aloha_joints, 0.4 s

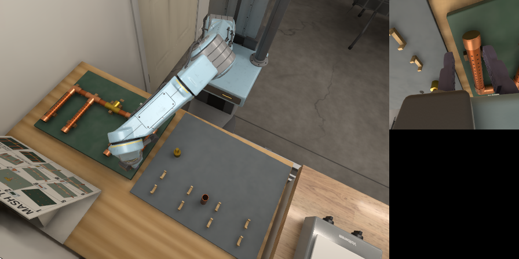R joints -21 56 -42 76 19 72 -42, 681 -14 71, 1 -2 -100, -8 -100 2, 37. Torso joints 536. Base. Camera 873 254 883, -45 -17 -88, -46 89 7
[-0.364, 0.983, -0.732, 1.331, 0.325, 1.249, -0.725, 0.52, 0.536, 0.000, 0.000, 0.000]

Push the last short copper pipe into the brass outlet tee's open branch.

[-0.245, 1.007, -0.514, 0.962, -0.099, 1.897, -0.389, 0.55, 0.534, 0.000, 0.000, 0.000]
